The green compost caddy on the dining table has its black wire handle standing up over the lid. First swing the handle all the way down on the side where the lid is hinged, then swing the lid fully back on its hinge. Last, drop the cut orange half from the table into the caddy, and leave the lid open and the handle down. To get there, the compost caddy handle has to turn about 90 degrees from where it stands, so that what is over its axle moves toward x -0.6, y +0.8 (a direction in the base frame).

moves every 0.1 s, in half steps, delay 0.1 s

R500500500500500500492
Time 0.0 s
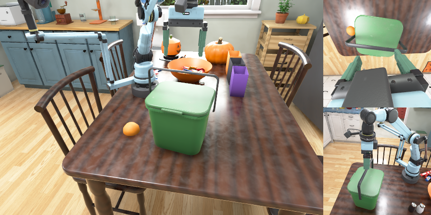C533 R513551402496600496600504493094

R500502500495508495500
R500504502487522488478
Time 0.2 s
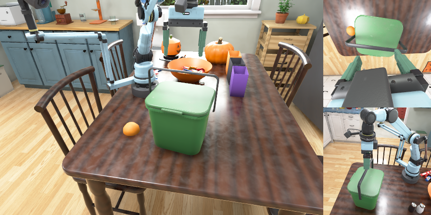C533 R513551402497600496600503492094

R499504504479538478500
R499504506473550471465
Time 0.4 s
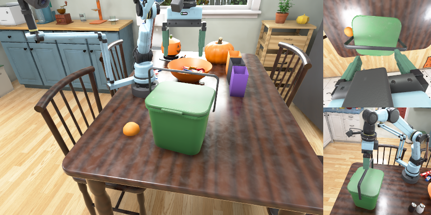C533 R513552402502599489598496480086

R499504506472558465500
R501504506473564463475
